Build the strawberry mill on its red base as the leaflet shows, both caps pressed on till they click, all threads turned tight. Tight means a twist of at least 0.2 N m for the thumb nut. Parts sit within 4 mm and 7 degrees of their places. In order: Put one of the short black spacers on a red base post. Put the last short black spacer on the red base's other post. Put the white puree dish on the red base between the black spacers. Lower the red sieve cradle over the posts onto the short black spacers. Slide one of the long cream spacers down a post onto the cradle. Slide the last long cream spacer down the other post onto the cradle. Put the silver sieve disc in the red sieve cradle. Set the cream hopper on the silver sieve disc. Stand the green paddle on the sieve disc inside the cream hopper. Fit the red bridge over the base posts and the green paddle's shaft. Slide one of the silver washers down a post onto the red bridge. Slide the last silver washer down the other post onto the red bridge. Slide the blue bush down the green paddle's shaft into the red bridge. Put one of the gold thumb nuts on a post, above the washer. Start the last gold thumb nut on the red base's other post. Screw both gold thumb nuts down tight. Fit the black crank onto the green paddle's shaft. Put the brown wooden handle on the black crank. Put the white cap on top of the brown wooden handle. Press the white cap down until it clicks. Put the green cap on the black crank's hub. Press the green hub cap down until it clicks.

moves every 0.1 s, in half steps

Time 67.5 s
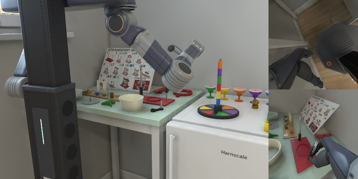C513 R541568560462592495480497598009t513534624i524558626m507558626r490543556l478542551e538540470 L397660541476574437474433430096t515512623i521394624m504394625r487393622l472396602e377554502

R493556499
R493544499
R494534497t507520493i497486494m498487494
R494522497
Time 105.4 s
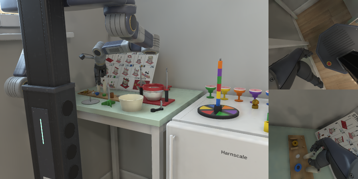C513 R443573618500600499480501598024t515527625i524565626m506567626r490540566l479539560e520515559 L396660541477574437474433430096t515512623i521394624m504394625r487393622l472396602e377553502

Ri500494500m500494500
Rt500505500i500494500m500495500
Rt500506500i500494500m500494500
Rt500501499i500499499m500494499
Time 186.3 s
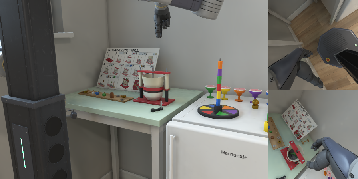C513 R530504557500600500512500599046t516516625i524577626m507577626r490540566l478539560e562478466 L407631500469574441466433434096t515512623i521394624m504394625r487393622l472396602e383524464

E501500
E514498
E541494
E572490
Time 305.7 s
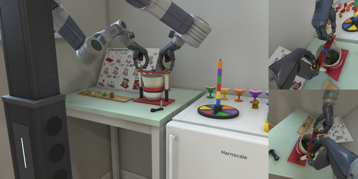C513 R540546559501600499420501560028t515525624i524568625m506568625r490541560l478540552e551499471 L507546581500600500414500449028t517475625i524432626m506432626r490458559l478460554e453518503

R496498500500398500500r500499504 L497498499500400500500l500500502
R497498499500406500500r500500504l500500502 L499498498500410500500r500500502l500500502
R496498500500422500500r500500502l500500502 L499500498498412501500r500500502
R496498500500458500500r500500502 L499500498499406503500r500500502l500500502
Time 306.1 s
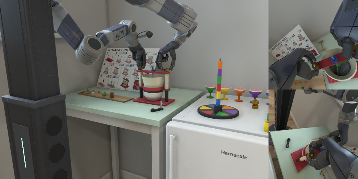C513 R540546559500600500400500493028t515525624i524568625m506568625r491540564l478540557e543487493 L507546581501600499470499405028t516475625i524432626m506432626r490459563l478460557e455515494

R498498496500488500500 L499498498501410502500
Rl500500501 L501494497503446501500r500500502l501500502e527468508
Rt500501500l500500501 L499496498
L497498499500498500500r500501501
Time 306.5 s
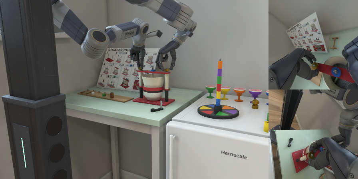C513 R540545559500600500401500488028t515525624i524568625m506568625r491540566l478540558e542486495 L507545581501600501512500401028t516475625i524432626m506432626r490459565l479460559e460510494

L496500500l500501501
Rl501500501
L497500499
R497498497m500500501 Lt499498500i500503500m500501500
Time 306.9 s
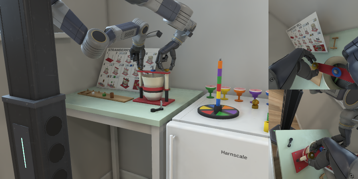C513 R540546559500600500401500488028t515525624i524568625m506568625r491540566l479539559e542486495 L507545581501600500512500401028t516475625i524432626m506432626r490460566l478461560e460510494

Rt500505500i500495500m500496501 L497500497t499494500i500507500m500506500
R497500497502504499500 L497502497498502501500
R496500500502508499500t500499500i500495500m500495500 L497502497498506501500t500494500i499507500m500506500
R495498498500510500500t500499500m500494500 L497502497498512501500t501491497i499506498m500504498l501500499
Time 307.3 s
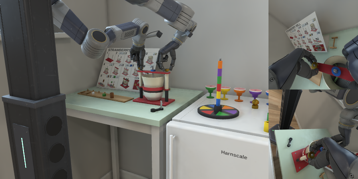C513 R540546560500600501400500491023t515527625i524564625m506564626r491540566l479539560e543486494 L507546581500600500510500400021t515472625i524436626m506436626r490460566l478461560e460510494

R497498497500522500500i499500500m500494500 L497502497500522500500t502477491i498512495m500511494r500500498l501499498
R497500497500536500500t500503499i499499499m500499499e525518461 L497502499500536500500t504465484i497519492m499517491r500500497l501500497
R498500496500556500500t502519495i499492498m500494496r499500499l500500499 L499500498500558500500t504463483i496520492m499517492r500500497l501500497
R498500496500580500500t503532489i498485495m500487493r500500497l500500497 L499500498499580498500r500500497
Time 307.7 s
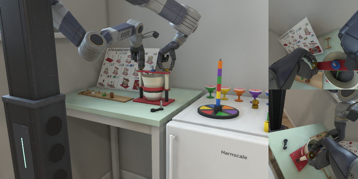C513 R540546559501600500402501519020t514527624i523563625m506562625r490540566l479540559e548491484 L507546581500600499481499402017t516469624i525438625m505437625r490460563l479461557e457513493

R499498498500594500500t505537484i497482493m499483491r500500497 L497500499499592498500t503464483r500500497l500500498
R497498499500596500500m499482491r500500497l501500497e515548410 L497500499500596500500r500500497l500500498
R497498499502596499500t507535484i497482493m499481491r500500497l501500498 L497498499500596500500r500500497l500500498
R497498499503594501500t506532487i498483494m500483492r500500497l500500498 L497498499499594498500e507494560
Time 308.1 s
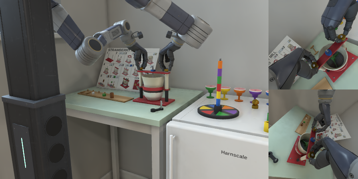C513 R540546559501600500432501573017t513530624i523562625m505562625r490540562l479540556e552502465 L507546581499600499428499431017t516469624i523437626m504438625r490460560l479461555e453518501

R497498499501592502500t507535485i498481493m500481491r500500497l500500498 L499500498499594498500t501465484r500499497l500499498
R497498497500592500500t506535484m501482491r500500497l500500498 L499498498501594497500
R495498498500592500500l500501498 L498498496499594498500
R493498499500592500500r500501498l500501498 L498498496499594498500t497464483i498521492m501513494r499499499l500499499e513460583
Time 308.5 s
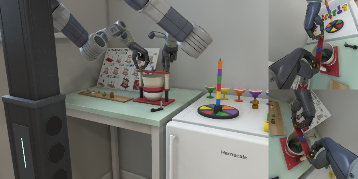C513 R540546559501600500495500600017t514530624i525562625m505561625r491540559l479540553e548510457 L507546581499600500400499495016t520469624i523437626m504440624r490459557l479460552e455514517

R493498499500594500500 L498498494499594498500
R494498500500596500500e469516550 L497498497501594497500t492465483i497518492m502514493r500499499l500499499
R493498503500592500500t508535484i495481492r499501499l500501499 L497498503501590497500i497513494m502516492r500498499l500499499
R494498502500582500500 L499496509501580497500t490471485i498507497m500517491
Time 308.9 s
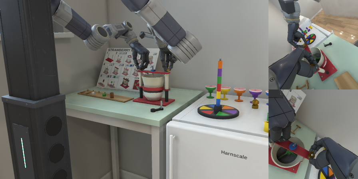C513 R540546559500600501568499573017t512531624i525561625m506563626r490541557l478541552e542514465 L506546578499600498427501569000t524454619i522448622m507440624r490458556l478459551e456503534

R494498502498572501500e477492564 L502496514503570497500t496479489i499510496m498516493
R494498502498554501500t511534485m499479490r500502499 L501494513503552497500t495481490
R496496502498528501500 L500494511504524498500i498513495
R496496500 Lt493482491i497515494m501515493
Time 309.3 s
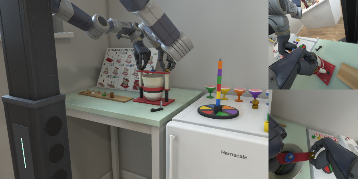C513 R540546560500600501591499542016t510530623i524561625m503562625r490543556l478542551e538513474 L507547579499600498460502591000t528450618i524445624m504443623r490457556l478458551e455492545

Rt513535484m502481490 Lm501515493
Lt492482490i496517493m501516493
Lt494485492i495515494m500514494
Lt492499499i498504497m500504497r500500503l501501503
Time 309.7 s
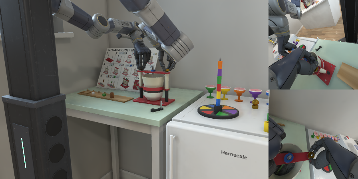C513 R540546559500600501591499541016t512530624i525561625m507561625r490543556l478542551e538513475 L507547579499600498460501592000t529450619i523445625m507443624r490457556l478458551e455492545

Rt513536484i495480492m498482491 Lt491520505i501490500m500492500r500503505l501503505
Lt490528506i501484501m501486501r500503509l501502507
Lt489530506i501487501m501486501
Ri496478490 Lt487533506m500492501l500500503
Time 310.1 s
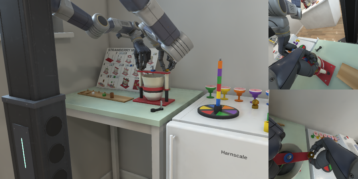C513 R540546559501600501591499541016t513530624i524563626m505560625r490543556l478542551e538513475 L506546579499600498460501591013t527459620i523431625m506430625r490460564l479461558e455492545

Lt482532504m500498500r500500502l500500502
Lt487515500
L497498499t498498500
Rt514537483i499479492m501485493 L497494497t503491500
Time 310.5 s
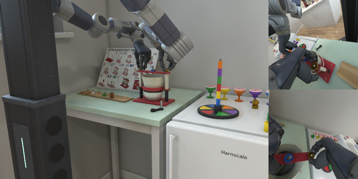C513 R540546559500600501591499541017t512529624i522562625m505559625r490543556l478542551e538513475 L507546580500600499459500591044t511487624i524429625m506428625r490460566l479461560e455492546

L496492500t504491500
L494488500
Ri495478491m498485492 L494486500
L496484500t501499500
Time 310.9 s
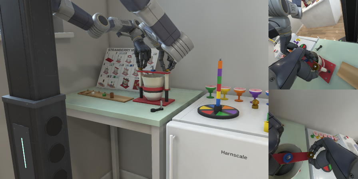C513 R540546559500600501591499541016t514529624i527562625m507559625r490543556l478542551e538513475 L507544580499600500459500591035t514479624i524429625m506428625r490460566l479461560e456491545

L496482500
Ri493478490 L496480500
L495484498
Rt514537482i491480490 L496490500
